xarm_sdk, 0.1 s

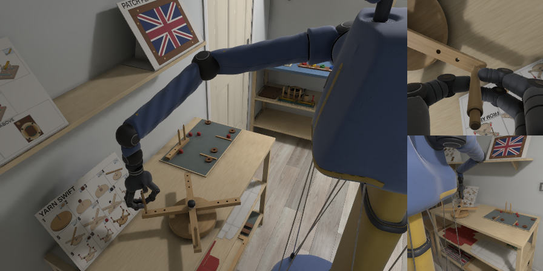R 817 226 137, -2 1 -100, 71 71 0, 4, tips 0 -15 159, 15 13 160, -15 9 159. Base. Camera 282 994 1112, 25 -78 -58, -96 -28 -4
arm.set_servo_cartesian([817.3, 226.4, 137.1, -179.9, -1.1, 134.9])
arm.set_gripper_position(20)
arm.move_thumb(0.0, -15.1, 158.7)
arm.move_index(15.2, 12.9, 160.4)
arm.move_middle(-15.2, 9.2, 159.0)
base.move(0.0, 0.0, 0.0)

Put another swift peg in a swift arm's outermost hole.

arm.set_servo_cartesian([818.1, 226.0, 133.9, -179.9, -1.1, 134.9])
arm.set_gripper_position(3)
arm.move_thumb(0.0, -13.5, 157.6)
arm.move_index(15.2, 9.0, 158.4)
arm.move_middle(-15.2, 9.9, 159.1)
